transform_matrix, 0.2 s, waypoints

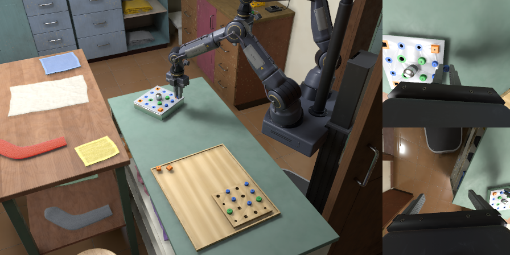R 446 -2 309, 0 0 -100, 0 100 0, 110. L 562 355 94, -1 0 -100, -100 -9 1, 15. Base. Camera -536 1451 1157, 52 -57 -64, -74 -67 -1
right matrix: -1.000 0.000 -0.001 0.446 0.000 1.000 -0.001 -0.002 0.001 -0.001 -1.000 0.309; gripper: 0.110
left matrix: 0.095 -0.995 -0.010 0.562 -0.995 -0.095 -0.002 0.355 0.001 0.010 -1.000 0.094; gripper: 0.015
base: 0.000 0.000 0.000

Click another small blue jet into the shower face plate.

right matrix: -1.000 0.000 -0.001 0.446 0.000 1.000 -0.001 -0.001 0.001 -0.001 -1.000 0.309
left matrix: 0.096 -0.995 0.001 0.613 -0.995 -0.096 0.000 0.337 0.000 -0.001 -1.000 0.090; gripper: 0.000
